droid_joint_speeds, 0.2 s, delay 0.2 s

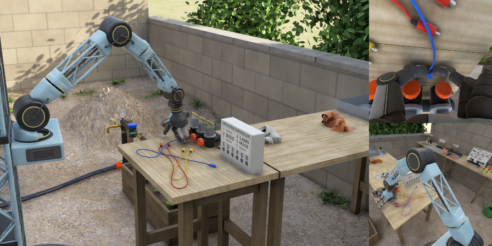R joints -8 46 9 96 -7 26 -84, 795 206 7, 18 11 -98, -23 97 6, 14, tips 0 -20 158, 30 125 156, 0 18 160, -30 123 158. Torso joints 459. Camera 84 -1986 883, 30 90 -32, 95 -32 0

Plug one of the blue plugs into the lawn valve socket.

[0.00, 0.00, 0.00, 0.00, 0.00, 0.00, 0.00, 0.95, 0.000, 0.025, -0.002, 0.000, 0.000, 0.000, 0.000, -0.025, -0.001, 0.000, 0.000, 0.000, 0.000]
